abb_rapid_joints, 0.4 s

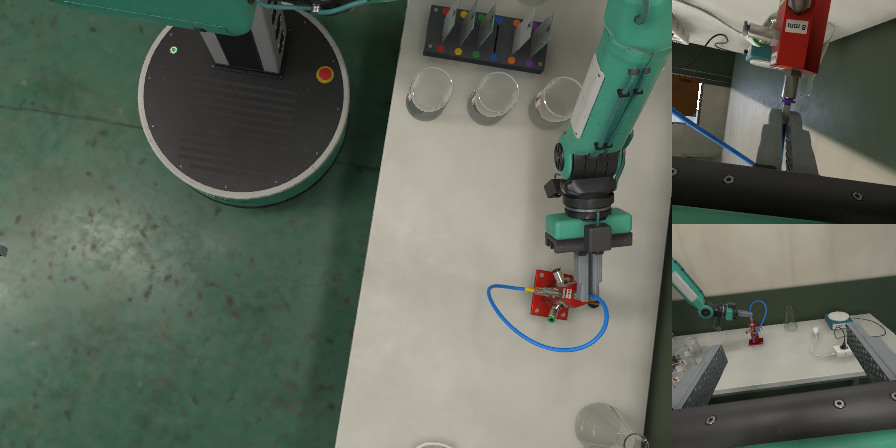R joints 59 28 -26 107 -73 61 -28, 564 -47 455, 8 99 -7, 99 -7 9, 110. L joints -6 128 -61 115 119 47 4, 425 704 172, 90 25 -36, -27 96 0, 5. Torso joints 645. Camera 490 330 1169, -10 -1 -99, -17 99 0
T_ROB_R: MoveAbsJ [59.4,28.5,-25.9,107.2,-73.3,61.3,-28.3], vmax, fine, tool0;
T_ROB_R: g_MoveTo 110.0;
T_ROB_L: MoveAbsJ [-5.7,127.5,-61.0,114.7,119.1,47.0,4.1], vmax, fine, tool0;
T_ROB_L: g_MoveTo 4.7;
Set_torso [645.4];

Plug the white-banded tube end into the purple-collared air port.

T_ROB_R: MoveAbsJ [59.8,28.2,-26.1,106.8,-73.4,61.3,-28.3], vmax, fine, tool0;
T_ROB_L: MoveAbsJ [-6.8,125.9,-60.2,113.9,119.3,45.7,3.7], vmax, fine, tool0;
T_ROB_L: g_MoveTo 0.0;
Set_torso [644.3];
